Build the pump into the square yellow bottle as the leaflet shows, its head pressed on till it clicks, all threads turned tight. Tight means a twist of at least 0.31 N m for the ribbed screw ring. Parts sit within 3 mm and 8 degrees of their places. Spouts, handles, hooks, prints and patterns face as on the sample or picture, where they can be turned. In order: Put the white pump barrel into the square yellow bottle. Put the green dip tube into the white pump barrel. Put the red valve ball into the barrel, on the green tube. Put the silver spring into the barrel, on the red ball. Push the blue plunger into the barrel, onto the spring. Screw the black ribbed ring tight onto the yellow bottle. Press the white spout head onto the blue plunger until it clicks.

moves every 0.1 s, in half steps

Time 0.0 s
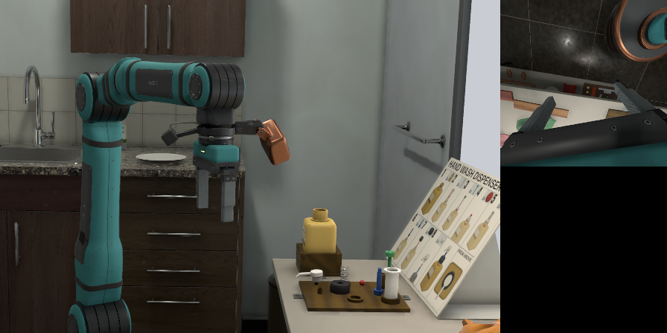C509 R486572578500600500458500591110

R498498501500500500460
R510500510502502499460
R531502524500506497460
R561504547501510494479
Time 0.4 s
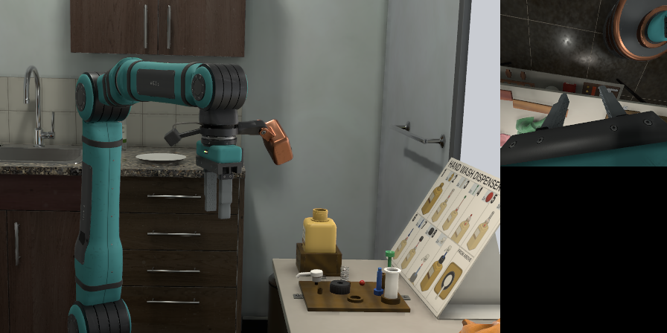C509 R488573580501600500460500591055

R586508568502516493500
R607514585504522489500
R617516592505526486500
R622518596505530484500
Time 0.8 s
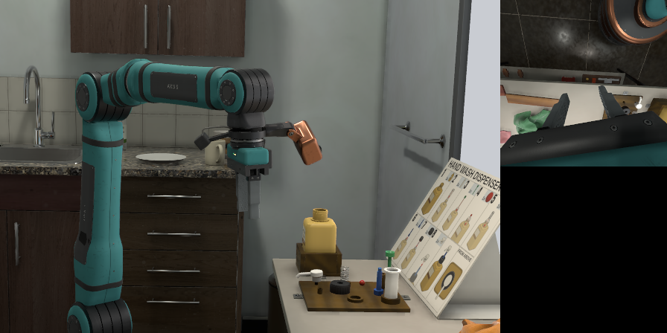C509 R504575591505600501470500595055

R625518596505532484500
R625520596505534484500
R625522596504536482500
R625522596503536480500
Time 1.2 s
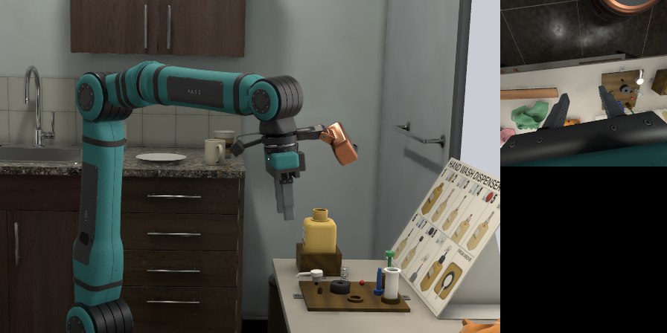C509 R523578605513599501487500599055

R625522596502536479500
R627522595500536480500
R625524593500536480500
R627526592500536480500
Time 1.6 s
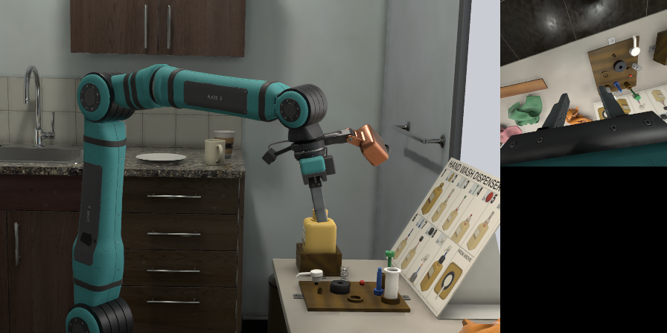C509 R542582619522597498506501600055

R626528590500534480500
R626532588498532481500
R625538586498530484500
R619546578496528485500
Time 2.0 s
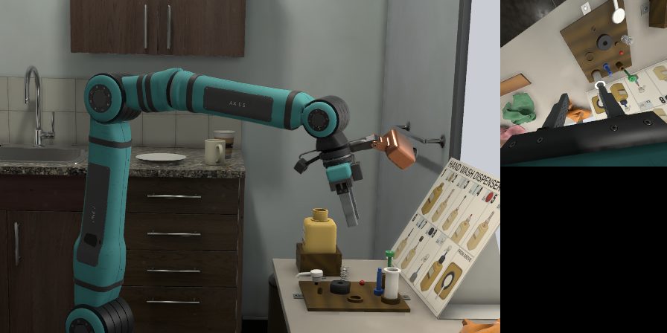C509 R561587631530595493522500597055

R610550570498524487500
R594554555499520488500
R575552539498514491500
R551544524
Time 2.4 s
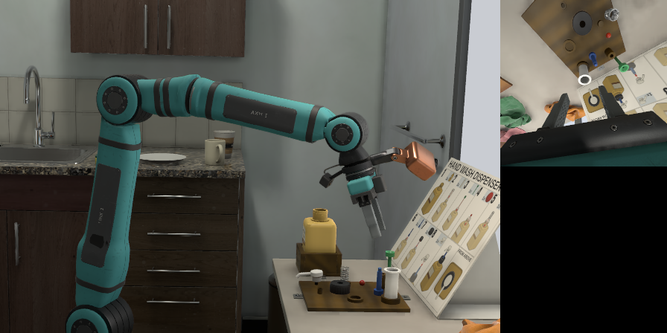C509 R576596639534593488533500595055

R531532512
R515520506
hold
hold
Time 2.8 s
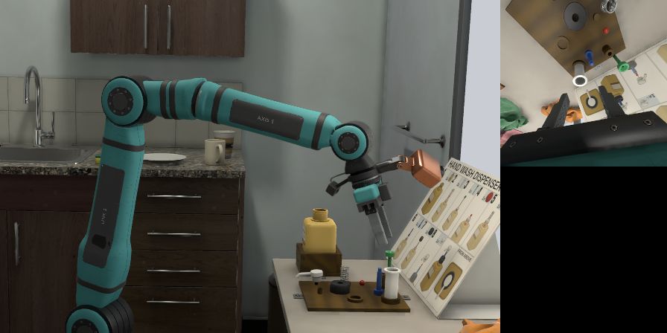C509 R579599640534593488533500594055

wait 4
R497496500
R496494501
hold
hold
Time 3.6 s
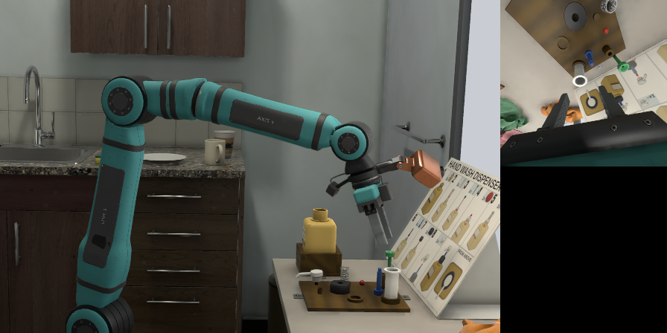C509 R579599640534593488533500594055

hold
R497500500
R499516496
R502536489500502500500
R508558484
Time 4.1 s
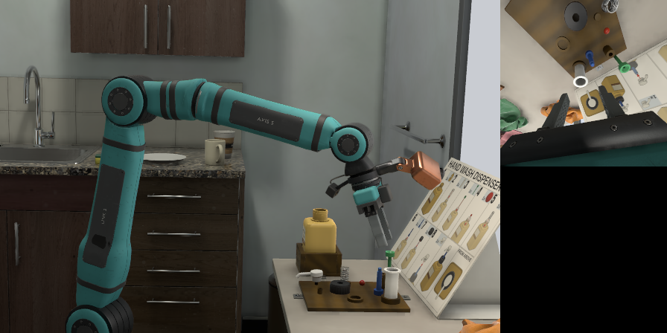C509 R579601640534593488533500594055

R514570482500504500500
R516568485
R517556490
R511540494
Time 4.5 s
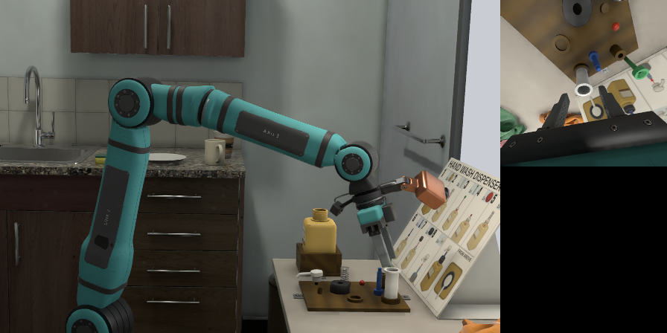C509 R581611637534593487535500594055

R508526497
hold
hold
hold
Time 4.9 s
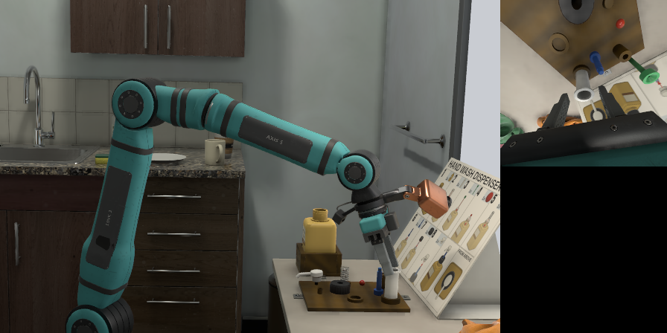C509 R582615637534593487535500594055

hold
R498498501500500500478
hold
hold
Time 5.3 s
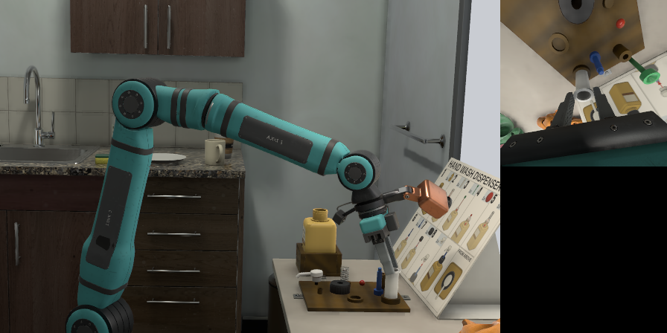C509 R582615637534593487535500594036

R498496501
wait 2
R498474501
R497450502500498500500
R491414512501494502500
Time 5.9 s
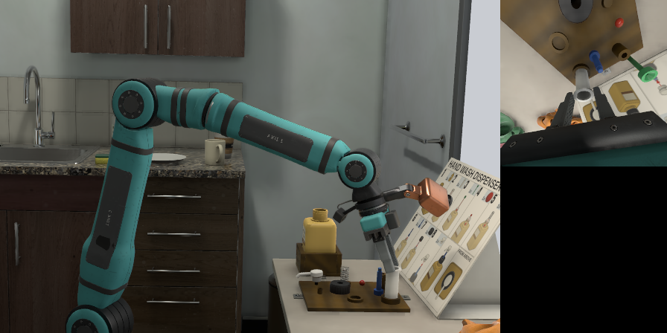C509 R583613637534593487535500594036

R484388525502490506500
R473374548503486510500
R465374569504484512500
R454388592504482515500
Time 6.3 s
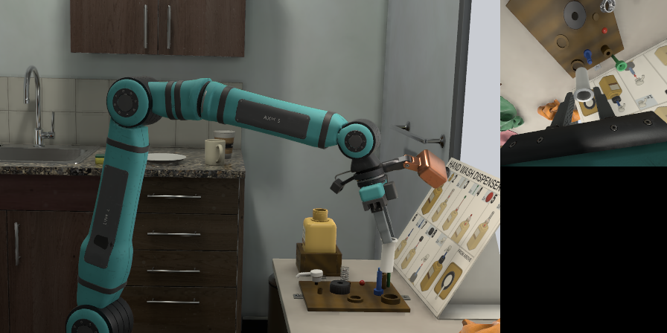C509 R580597642531595490529500596036

R445402609505480516500
R438420624503478518500
R435434629503478518500
R432446636503478518500
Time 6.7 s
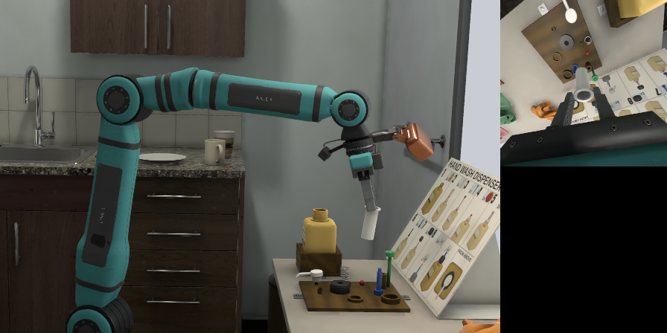C509 R572583659524597495519501598036

R429456639503478518500
R429462641503478518500
R430466640503480518500
R433470633504482515500
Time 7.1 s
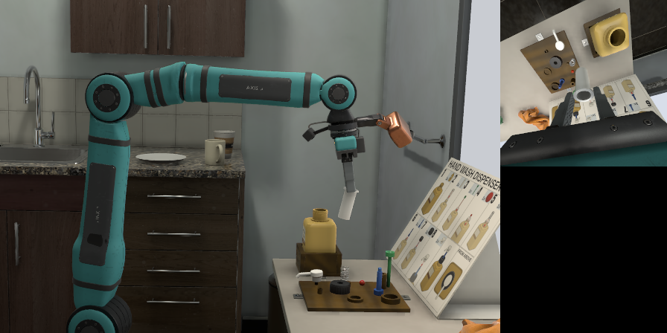C509 R562577680516599498508501600036

R438476624502486513500
R447484605502490509500
R457492583502492506500
R471500557
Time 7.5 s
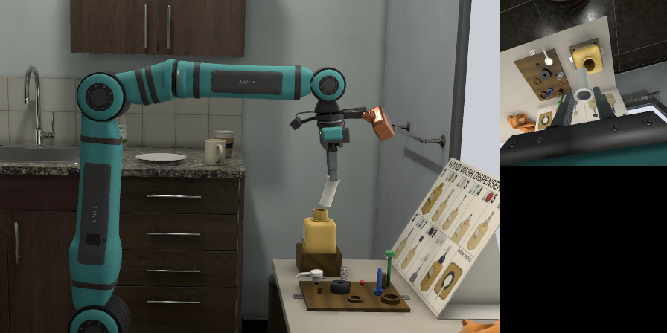C509 R554574696510599499501501600036

R482506536
hold
R493502510
R495500504
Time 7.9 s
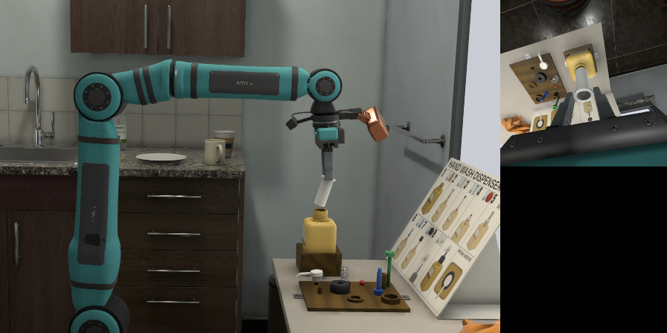C509 R552575701509600500500500600036

hold
hold
hold
R499504498
R498510497497500500500
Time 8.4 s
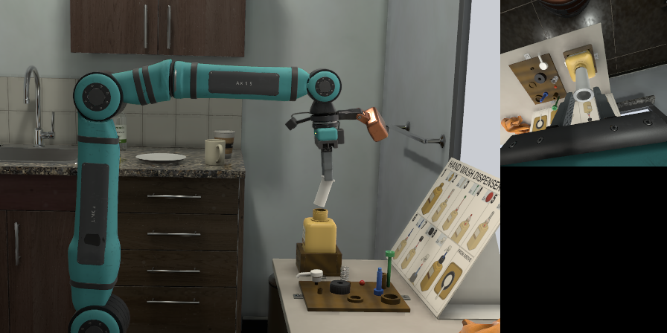C509 R552576701509600500500500600036

R499514496
R500512497
R504506499
R507502500
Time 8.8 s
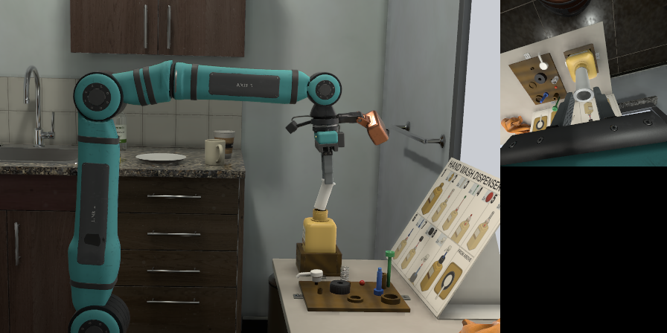C509 R553578701509600499500501600036

R506502501
R500504500500500497500
R488506501501500484500
R477508500500500467500
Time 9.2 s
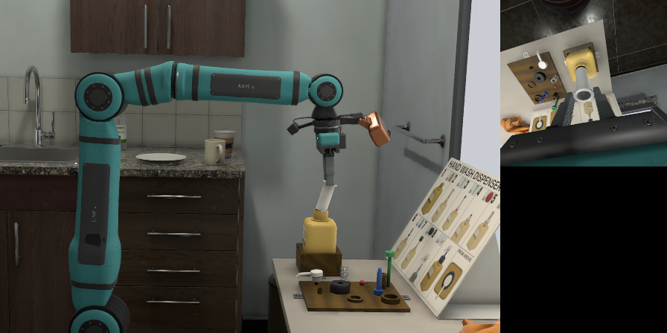C509 R553579701511599499500501600036

R467514500501500454500
R464522499500500450500
R473540500499500463500
R483556500500500477500
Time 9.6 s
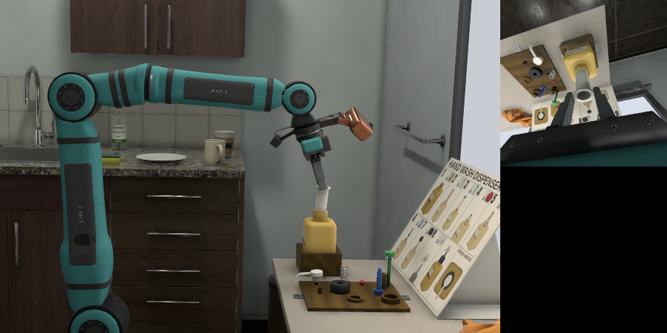C509 R549582700533595499500501600036

R493566500
R496568501
R497554500
R497538500
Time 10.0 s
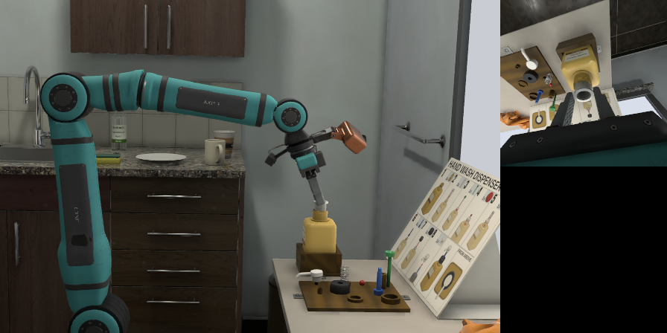C509 R548592701537593499500501600036

R497520500
hold
hold
hold
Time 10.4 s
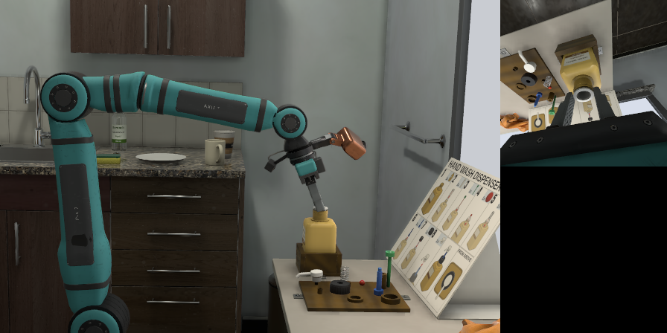C509 R548595700537593499500501600036

hold
R498498501500500500510
R498498501500500500509
hold
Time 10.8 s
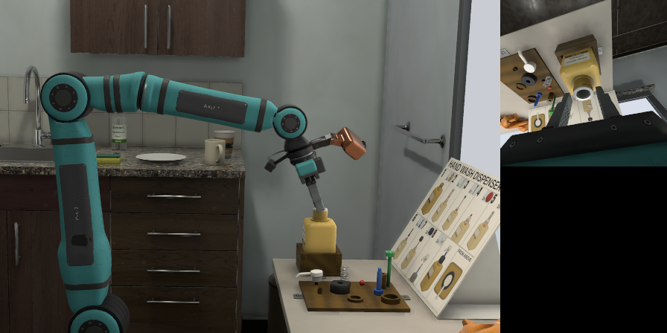C509 R548595701536593499500501600045

hold
R497498500
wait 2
R504476492500502500500
R516458481500504500500
R544458452500508500500
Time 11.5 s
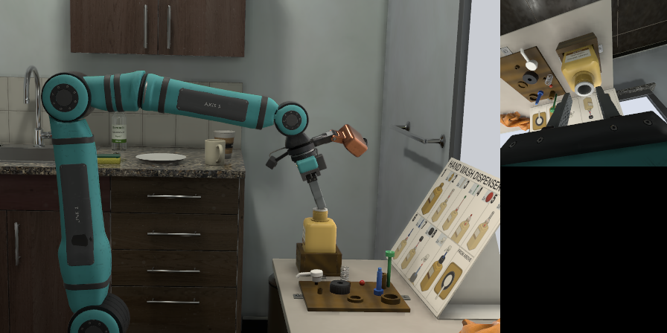C509 R549591699536593499501501600045

R571474424500512500500
R592500400500516500500
R601522388500520500500
R603536384500520500500
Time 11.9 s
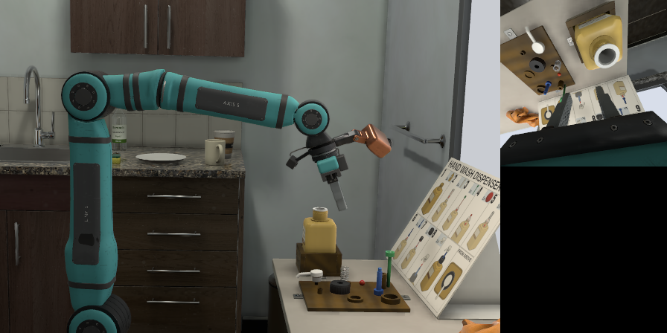C509 R562591685536593496509500600045

R603542387500520500500
R598546394500518500500
R589548403499516498500
R574546422499514498500
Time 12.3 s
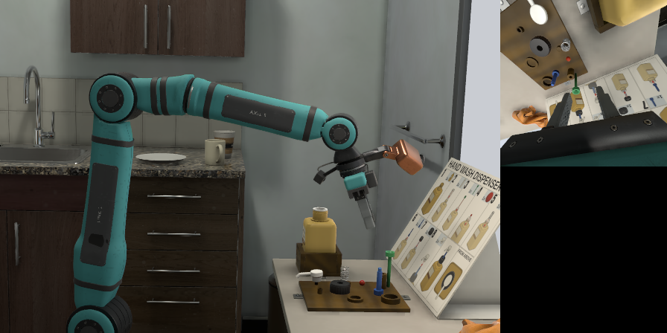C509 R577599669535593494518500598045

R558542441
R539534463
R524524479
R510514490
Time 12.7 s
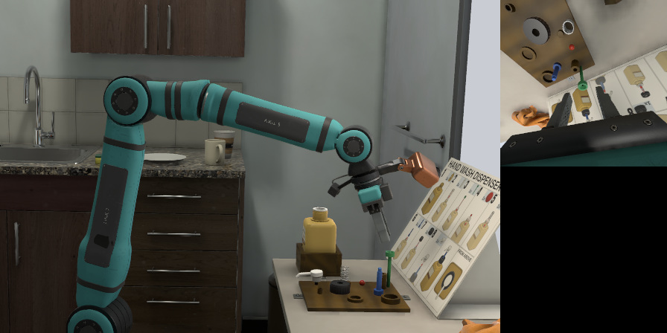C509 R584604663535593492521500598045

hold
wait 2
R498498501
hold
R500500500
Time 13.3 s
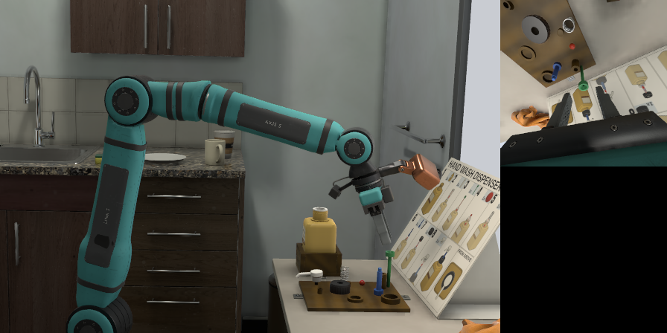C509 R584605663535593492521500598045

R504512499
R509526498
R512534499
R512534499
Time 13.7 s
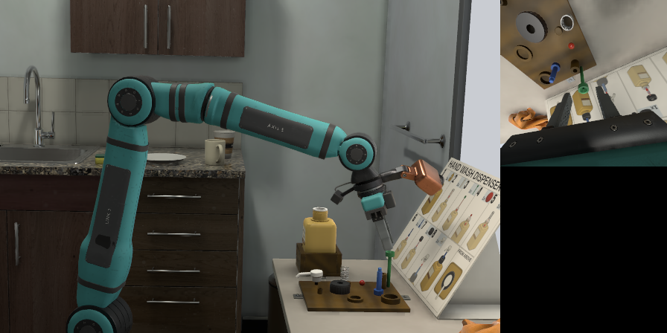C509 R586609662535593492521500598045

R509524498
R504516499
R503508500
hold
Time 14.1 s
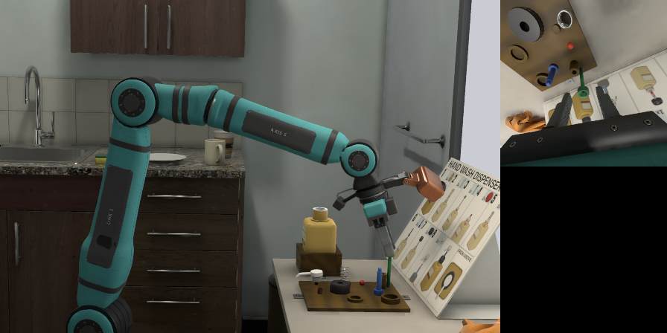C509 R587612662535593492521500598045

hold
hold
hold
R498496501500500500468
hold
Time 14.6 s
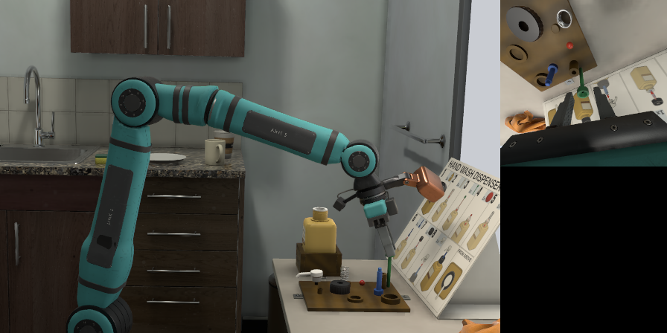C509 R587612662535593492521500598026

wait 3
R497498500500500500492
hold
hold
R497476500
R497452502
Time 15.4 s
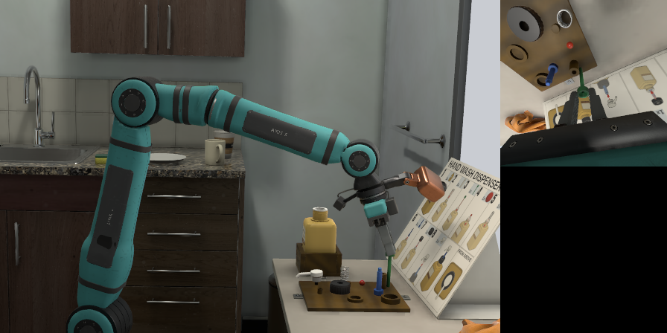C509 R587611662535593492521500598020

R495414504500498500500
R490386507500496500500
R475372524500492500500
R455370544500490500500
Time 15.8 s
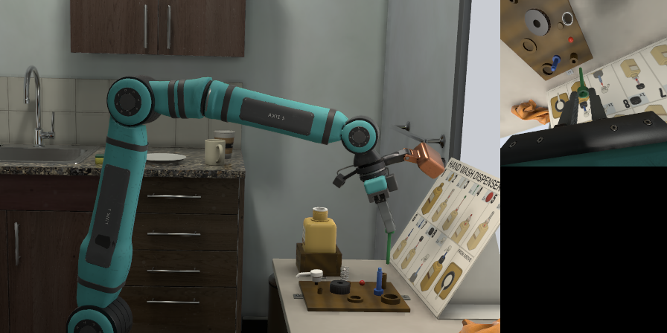C509 R586596664535593493519500598020

R434384565500488500500
R419400581500486500500
R406416591500484500500
R401430598500482500500
